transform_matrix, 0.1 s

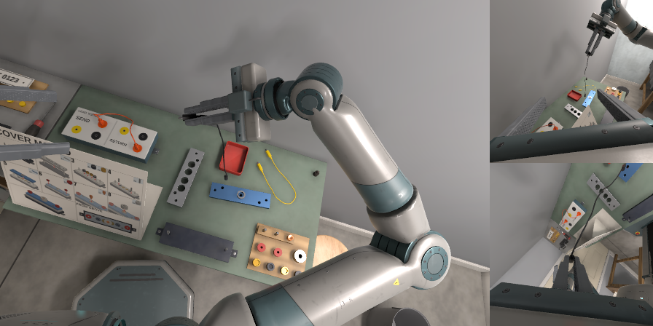R 490 -247 490, 18 73 -66, -92 -12 -38, 12. L 479 21 451, 33 -85 -42, -90 -41 13, 128. Base. Camera 183 -261 983, 38 -17 -91, -2 -98 18
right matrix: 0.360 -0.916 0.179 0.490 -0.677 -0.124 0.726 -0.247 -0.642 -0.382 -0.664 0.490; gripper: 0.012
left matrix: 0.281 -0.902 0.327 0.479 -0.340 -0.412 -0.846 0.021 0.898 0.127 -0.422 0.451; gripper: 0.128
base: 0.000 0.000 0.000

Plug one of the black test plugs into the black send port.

right matrix: 0.691 -0.706 0.152 0.558 -0.572 -0.408 0.711 -0.213 -0.441 -0.579 -0.686 0.496; gripper: 0.000
left matrix: 0.281 -0.903 0.326 0.480 -0.339 -0.411 -0.846 0.022 0.898 0.127 -0.421 0.451
